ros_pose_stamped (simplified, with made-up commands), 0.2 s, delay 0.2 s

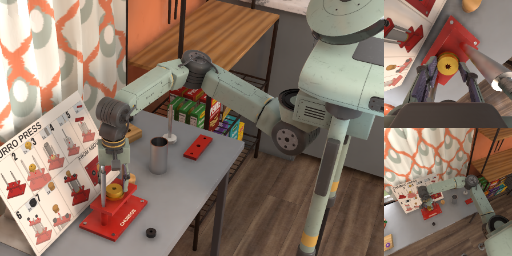R 648 318 110, 0 0 -100, -82 -57 0, 49. Base. Camera -10 1414 1147, 31 -78 -55, -91 -41 7
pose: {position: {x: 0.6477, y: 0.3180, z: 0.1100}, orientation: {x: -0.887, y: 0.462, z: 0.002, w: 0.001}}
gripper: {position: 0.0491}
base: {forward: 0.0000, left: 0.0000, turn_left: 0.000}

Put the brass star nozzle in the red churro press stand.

pose: {position: {x: 0.6479, y: 0.3181, z: 0.1087}, orientation: {x: -0.887, y: 0.462, z: 0.002, w: 0.001}}
gripper: {position: 0.0377}
base: {forward: -0.0001, left: -0.0001, turn_left: 0.000}
